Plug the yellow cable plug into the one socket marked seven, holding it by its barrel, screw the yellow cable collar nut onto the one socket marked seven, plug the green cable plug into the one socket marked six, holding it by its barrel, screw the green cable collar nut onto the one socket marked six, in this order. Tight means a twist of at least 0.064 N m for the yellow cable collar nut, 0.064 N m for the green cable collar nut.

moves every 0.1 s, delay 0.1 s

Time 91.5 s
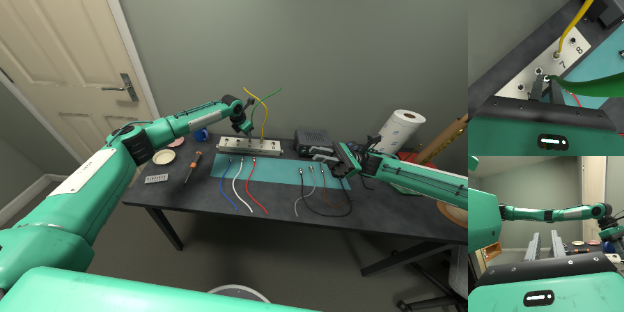C544 R561585341404472496497494600022e655567266 L521627416540588525552501415014e429577340

L501506510501500500500
L501504506
L500503504
hold
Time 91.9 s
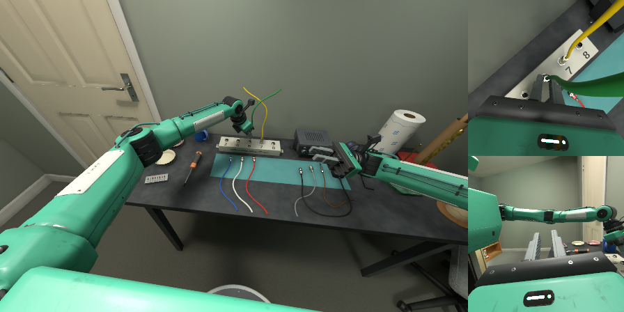C544 R561585341404472496497494600022e655567266 L522630420541588526552501414014e434578341

L499499500
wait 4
R498499499
L498498499
hold
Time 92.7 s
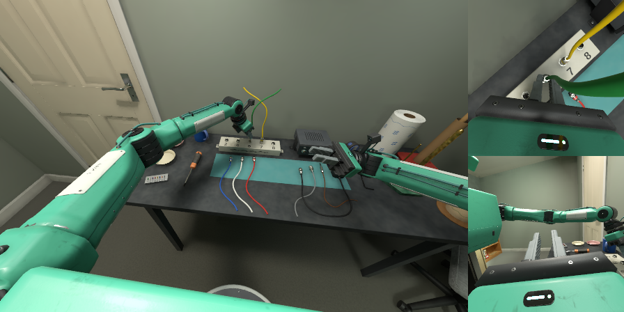C544 R561585341404472496497494600022e655568266 L522630421541588526552501415014e434578341

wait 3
L499500498
hold
L499502499
L499503499
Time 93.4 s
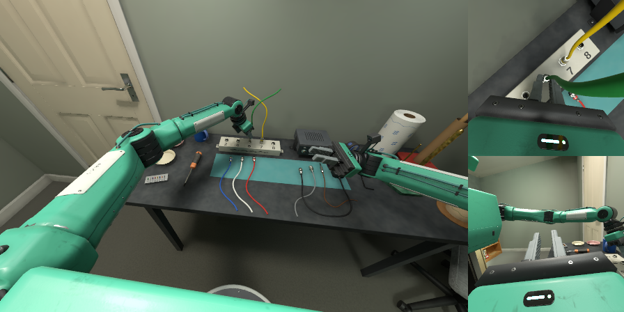C544 R561585341404472496497494600022e655568266 L522630421541588526552501415014e434579340

L499504499
L499504499500501500500
L499504499
L500503499
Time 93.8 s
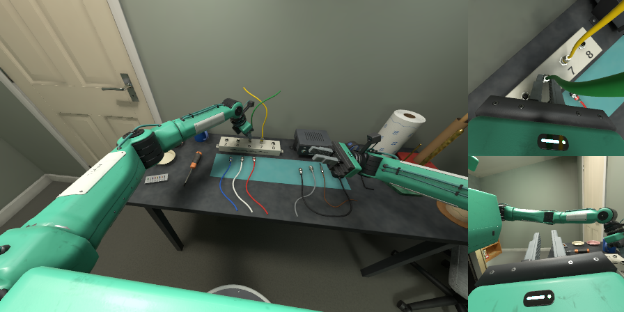C544 R561585341404472496497494600022e655568266 L522632421541588525551501414014e435580340

L500502499
L499502499
L499503499
L499503499
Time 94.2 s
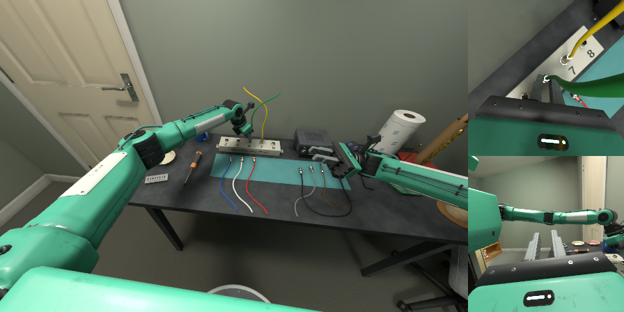C544 R561585341404472496497494600022e655568266 L522634421541588525551501414014e435581340

hold
L499503499
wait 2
L499504499
L500505499
L500506499499500501500
L500508499
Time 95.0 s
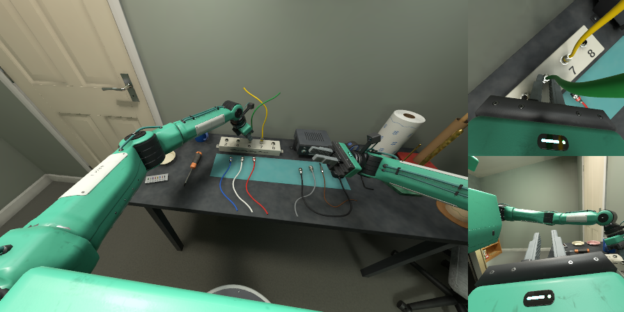C544 R561585341404472496497494600022e655568267 L523634421541588526551501414014e436581341

L500509499
L500509499
L500510499
L500511499
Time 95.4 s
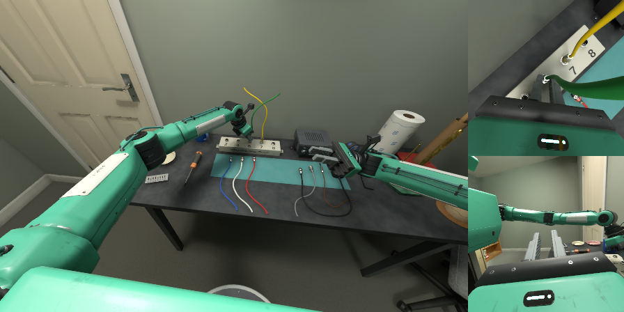C544 R561585341404472496497494600022e655568267 L523635422541588525551501414014e436581341

hold
hold
hold
hold
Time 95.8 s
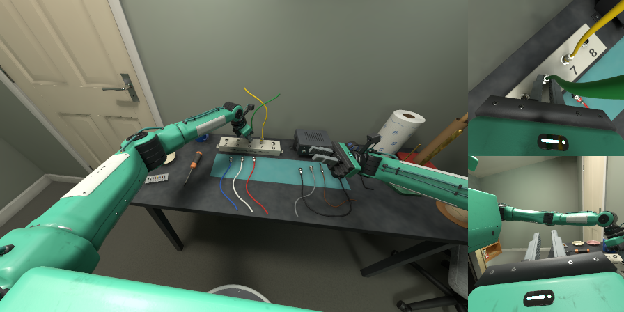C544 R561585341404472496497494600022e655568267 L523636422541588525551501414014e436582341

L499504499
L499502499500500500500
L499500498
L499499498
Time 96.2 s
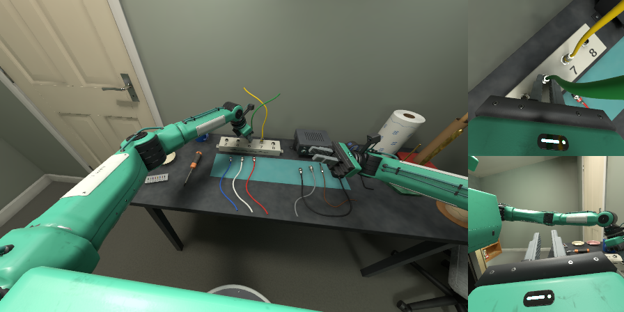C544 R561585341404472496497494600022e655568267 L523636421541588525551501414014e436582340

hold
hold
L499499498500500500514
hold
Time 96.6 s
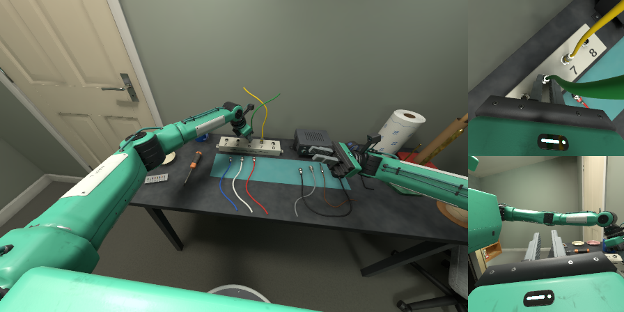C544 R561585341404472496497494600022e655567266 L522636421541588525551501414022e435582340

hold
hold
hold
hold
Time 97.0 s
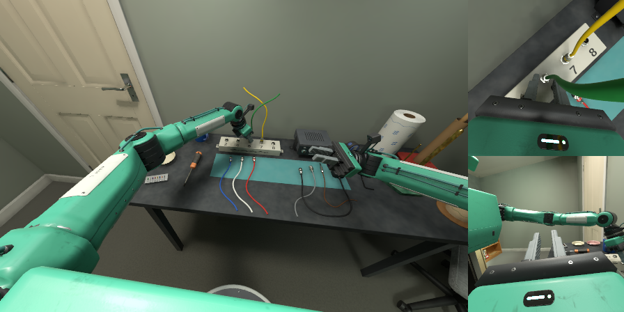C544 R561585341404472496497494600022e655567266 L522636421541588525551501414028e435582340

hold
L501503501500491498497
L503506503501480497500
L502505502501468498500e506512497
L499501500500459499500e513515497
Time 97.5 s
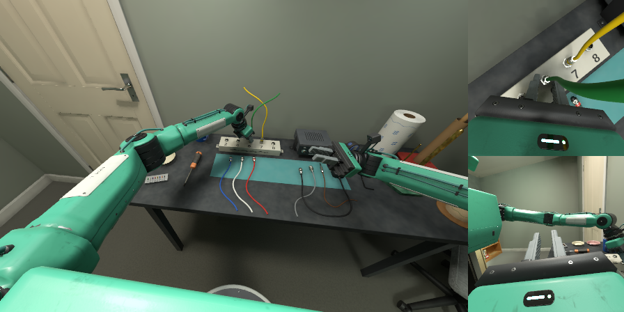C544 R561585341404472496497494600022e655567266 L523637422537587533567500425025e435584339

L499499499500452500500
L498499500500450500500
L498498500500450500500
L497499499500451500500
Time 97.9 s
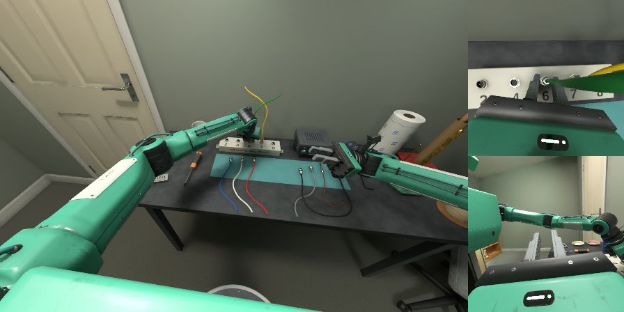C544 R561585341404472496497494600022e655568266 L523638422508587549599500485025e447586339

L498498498500455500500
L498498498500462501500
L498499498500476501500
hold
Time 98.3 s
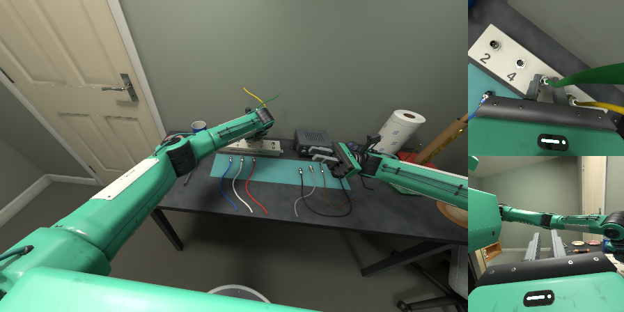C544 R561586341404472496497494600022e655568266 L522638422481587546592500539025e462584337

hold
hold
hold
hold
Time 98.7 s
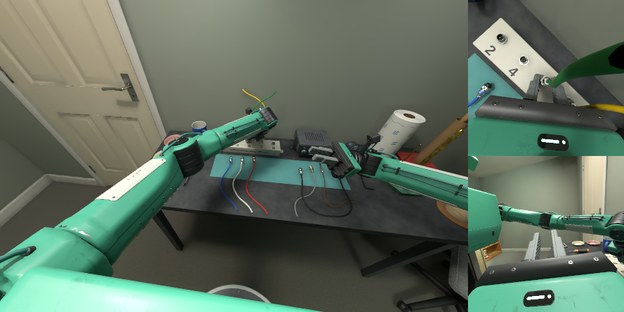C544 R561585341404472496497494600022e655568266 L522638422477587544589500546025e465584336

L499498499500507500490e492498502
L499498499500517500500
L499498500500529499500
L500498500500539499500
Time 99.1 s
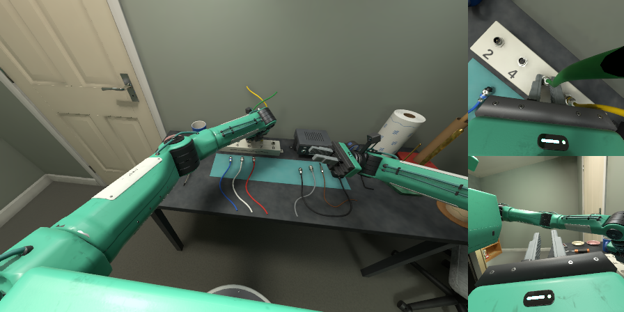C544 R561585341404472496497494600022e655567266 L522637422484587547595500531017e456584338

L500498500501545500496e457505503
L500498500501547500500
L500498499501547501500
L500498499501546501500
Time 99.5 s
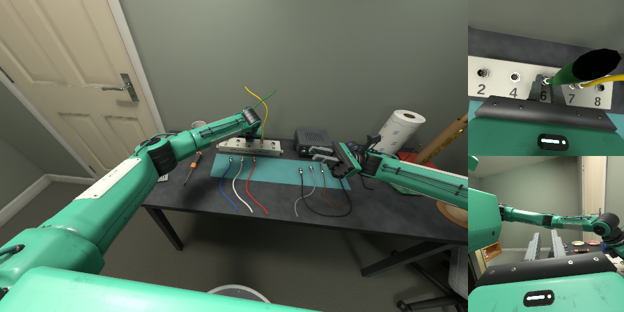C544 R561585341404472496497494600022e655568266 L523638422517587547594499467017e439587339

L500499499501545500500
L500499499501545500500
L500499499501546500500
L500498499501545501500
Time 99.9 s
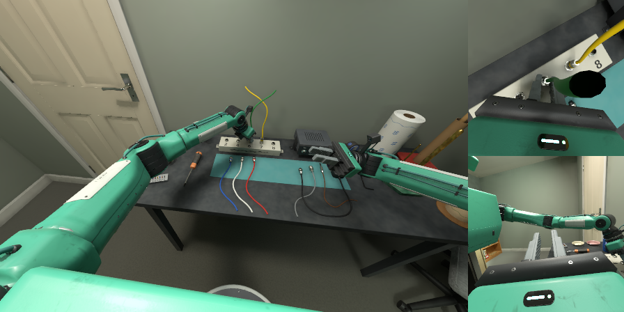C544 R561585341404472496497494600022e655568266 L524638422540587530561499420017e437588338

L500498499501540500500
L499499499502533500500
L499498499502519500500
hold
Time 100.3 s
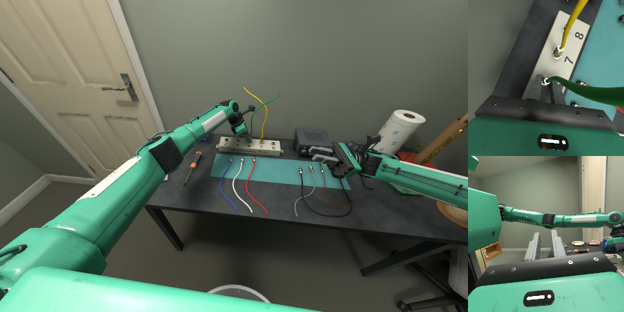C544 R561586341404472496497494600022e655568266 L523638421550587501503499400017e452583339

L499498500501501499500
hold
hold
hold
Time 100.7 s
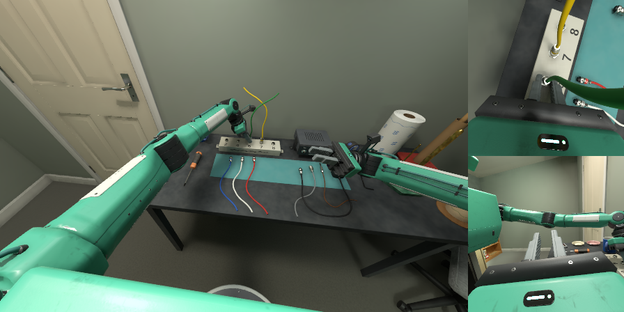C544 R561585341404472496497494600022e655568266 L524638421550587500500500400017e453583339

hold
L499499500501491500510
L499499500501481500508e473509500
L498499500500469500500
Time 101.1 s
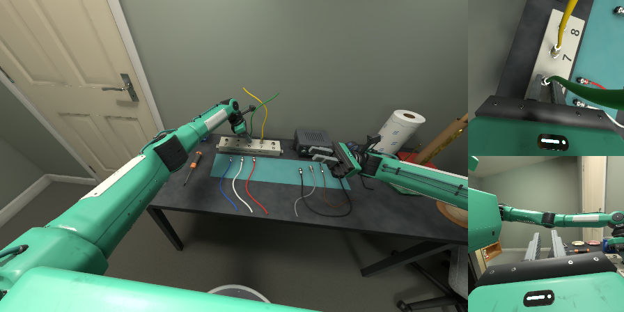C544 R561586341404472496497494600022e655568266 L524638422550587502505500400026e450584339

L498498499500459499500
L499499498500455499500e482517495
L500499499500453499500e501526492
L500499500500452499500e515523493
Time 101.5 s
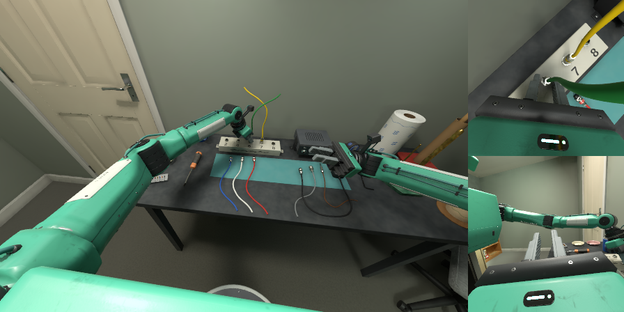C544 R561585341404472496497494600022e655568266 L523638422541587528556501417025e437589338

L498499500500448499500
L497499500500445500500
L498499499499445500500
L498498499499447500500
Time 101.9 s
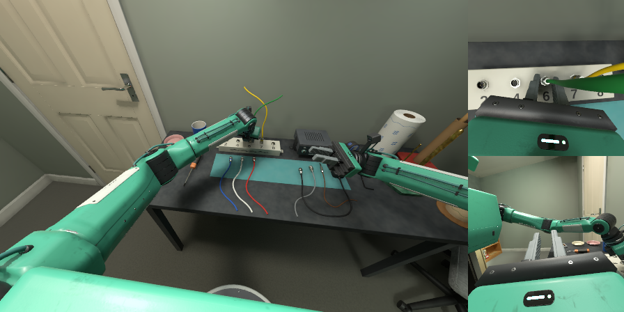C544 R561585341404472496497494600022e655568266 L523638422507587550599500486025e450594336

L497498499500453500500
L497499498500463501500
L498499497500481501500
hold
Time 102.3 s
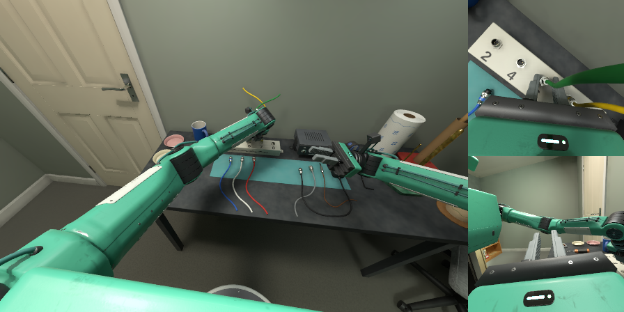C544 R561585341404472496497494600022e654568266 L522638422479587546591500542025e465590334

hold
hold
hold
L499499499500501500490
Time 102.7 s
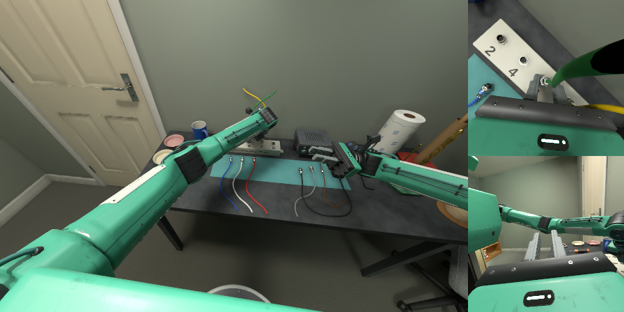C544 R561585341404472496497494600022e655568266 L522637422477586545589500546025e467590334

L499499499500507500500
L499500499500516500500e482504504
L499500500500529500500
L500500500500540500497
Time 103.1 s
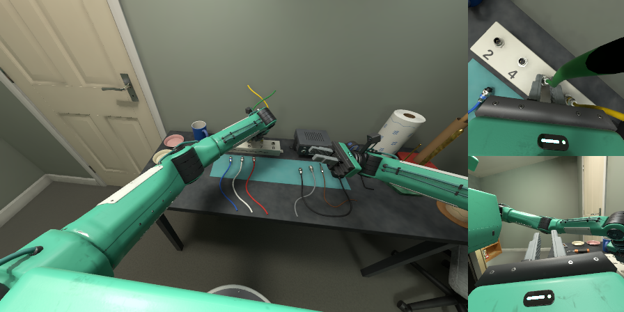C544 R561585341404472496497494600022e655568266 L522637422484586548595500531017e457592335

L500500499500544500500
L500500499500545500497
L500500499500546501500e472500501
L500500499500546501500
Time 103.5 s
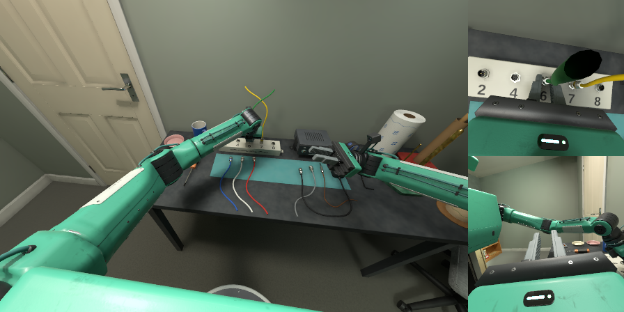C544 R561585341404472496497494600022e655568266 L523637422517586547595499468017e442595336

L500499499500546501500
L500499499500546500500
L500499499501546500500
L499499498501545500500
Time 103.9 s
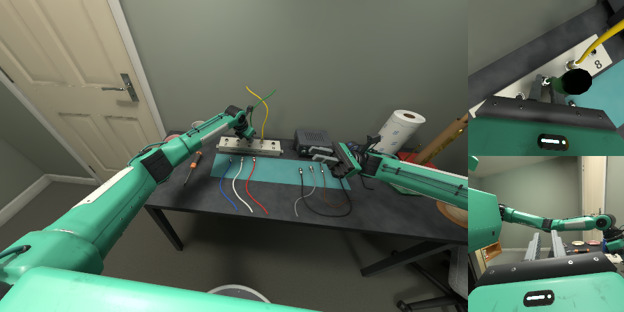C544 R561585341404472496497494600022e655568266 L524638422543587526553499415017e441593337

L499499499501540501500
L499499499501533501500
L499499499501518500500
L499499499501506500500
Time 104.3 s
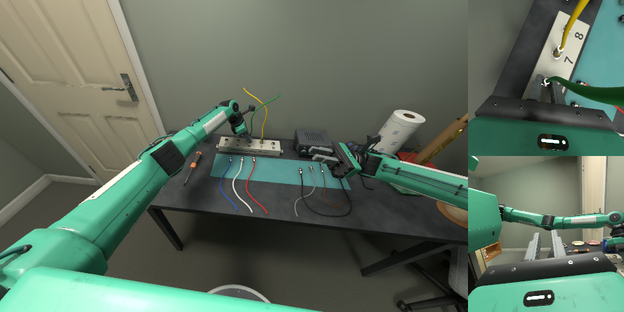C544 R561585341404472496497494600022e655568266 L524638421550587502506499400017e451586338

hold
L499499499501500500500
hold
hold
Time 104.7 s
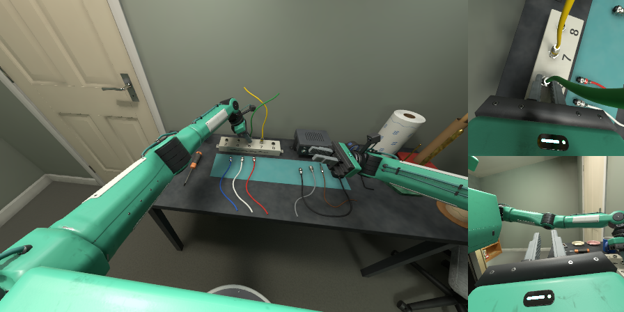C544 R561585341404472496497494600022e655568266 L524638421550587500500499400017e454585338

hold
hold
L498499500501491500508
L498499500501480500500
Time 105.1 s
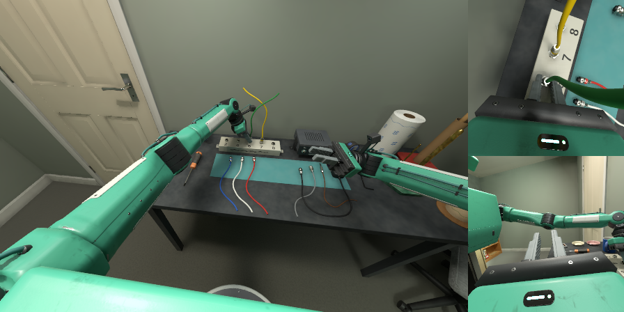C544 R561585341404472496497494600022e655568266 L524638421550587500501500400017e452586338

L498500500500468500500
L500499499499460499500e476523493
L500499499500454499500e491531488
L499499499500450499500e506531487
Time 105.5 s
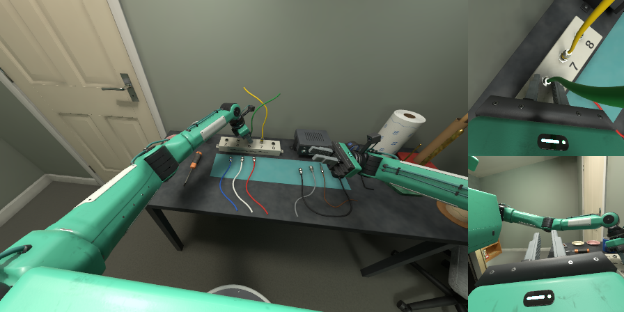C544 R561585341404472496497494600022e655567266 L524638422543587524548500412025e441597335

L498499500500447499500
L498499500500446500500
L498499500500445500500
L498499499500445500500
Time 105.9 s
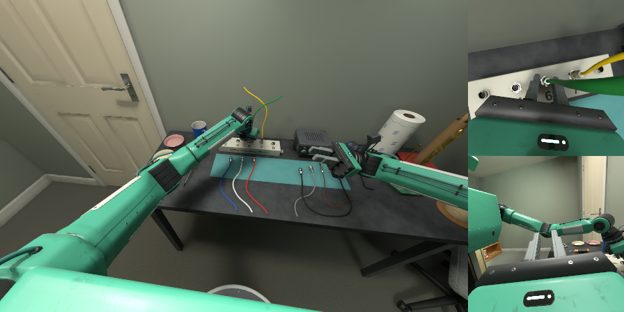C544 R561585341404472496497494600022e655568266 L523638422520587546592500461025e446602333

L498499499500448500500
L498499498499455500500e551475500
L498499497499468501500
L497498498500484501500
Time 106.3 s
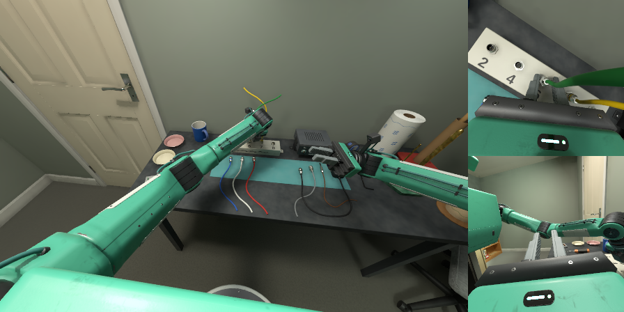C544 R561585341404472496497494600022e655568266 L523638422484587547594499534025e464597332

hold
hold
hold
hold
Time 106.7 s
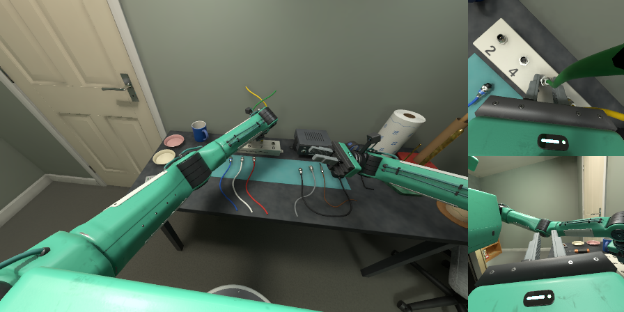C544 R561585341404472496497494600022e655568266 L522638422477586544589500547025e469594332

L500499499500508500490
L500499499500517500500
L499500499500530500500
L500500499500540500496e459514503
